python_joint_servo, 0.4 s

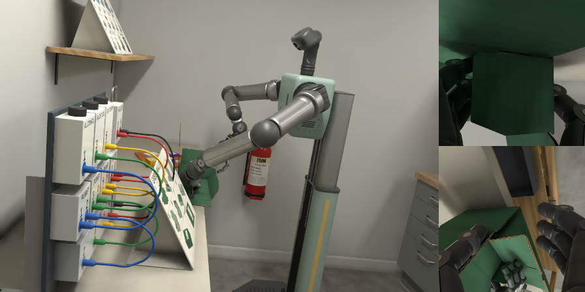R joints 77 40 -109 133 -66 -54 8, 413 -123 924, 47 12 -87, -87 25 -43, 60, tips 0 -40 145, 23 38 146, 0 38 147, -23 38 146. L joints 62 47 -100 86 -16 24 -40, 552 83 884, 15 -83 -54, 98 19 -1, 59, tips 0 41 145, 23 -42 145, 0 -36 146, -23 -36 146. Torso joints 829. Base. Camera 579 1816 1451, -9 -97 -21, -99 6 13
right.servo_j([1.337, 0.703, -1.894, 2.328, -1.153, -0.944, 0.131])
right.gripper.move(0.060)
right.move_thumb(0.000, -0.040, 0.145)
right.move_index(0.023, 0.038, 0.146)
right.move_middle(0.000, 0.038, 0.147)
right.move_ring(-0.023, 0.038, 0.146)
left.servo_j([1.088, 0.822, -1.749, 1.502, -0.277, 0.415, -0.691])
left.gripper.move(0.059)
left.move_thumb(0.000, 0.041, 0.145)
left.move_index(0.023, -0.042, 0.145)
left.move_middle(0.000, -0.036, 0.146)
left.move_ring(-0.023, -0.036, 0.146)
torso.move(0.829)
base.move(0.000, 0.000, 0.000)

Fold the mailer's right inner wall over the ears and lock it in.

right.servo_j([1.396, 0.514, -1.924, 2.264, -1.327, -0.976, 0.280])
right.gripper.move(0.059)
right.move_thumb(0.000, -0.039, 0.144)
right.move_index(0.023, 0.039, 0.146)
right.move_middle(0.000, 0.039, 0.146)
right.move_ring(-0.023, 0.039, 0.147)
left.servo_j([1.075, 0.820, -1.760, 1.491, -0.263, 0.401, -0.720])
left.gripper.move(0.057)
left.move_thumb(0.000, 0.038, 0.145)
left.move_index(0.023, -0.038, 0.146)
left.move_ring(-0.023, -0.037, 0.146)
